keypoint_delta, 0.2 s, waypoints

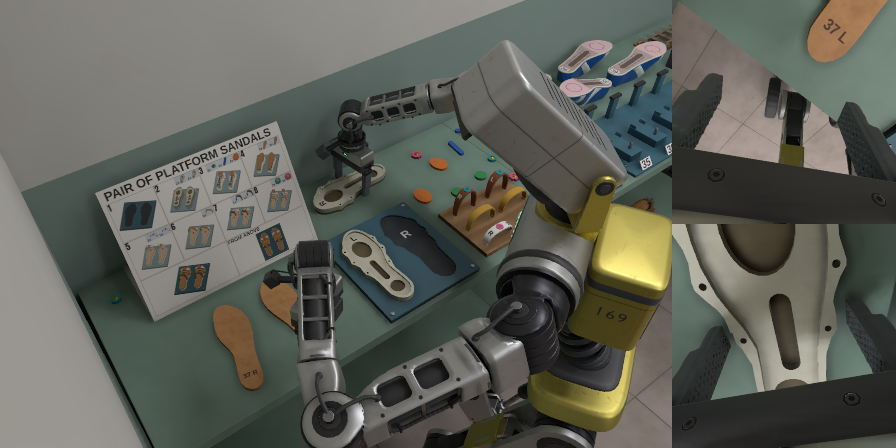R 16 1041 1221, 0 100 0, -69 0 73, 90. L -55 960 688, 0 100 0, 48 0 88, 90. Base. Camera 1060, -2 70 72, 100 3 0

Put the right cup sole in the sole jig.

R500500500484500517516500483 L500500500 B500500500
